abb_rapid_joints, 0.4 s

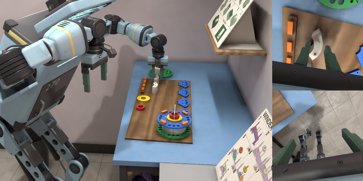R joints 152 43 -91 113 -60 99 -107, 410 -175 313, 0 0 -100, 0 -100 0, 110. L joints 104 95 -85 105 88 -80 117, 370 567 55, -1 1 -100, 95 30 -1, 33. Torso joints 367. Base. Camera 1046 -1215 841, -38 83 -42, 91 41 0
T_ROB_R: MoveAbsJ [151.5,42.5,-90.6,113.2,-60.2,99.5,-107.0], vmax, fine, tool0;
T_ROB_R: g_MoveTo 110.0;
T_ROB_L: MoveAbsJ [104.0,95.4,-84.8,104.9,88.1,-80.1,117.1], vmax, fine, tool0;
T_ROB_L: g_MoveTo 32.6;
Set_torso [366.6];
Set_base [0.0,0.0,0.0];

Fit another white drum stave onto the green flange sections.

T_ROB_L: MoveAbsJ [103.1,95.3,-85.5,104.4,88.3,-78.3,116.7], vmax, fine, tool0;
T_ROB_L: g_MoveTo 11.6;
Set_base [0.0,0.1,0.0];
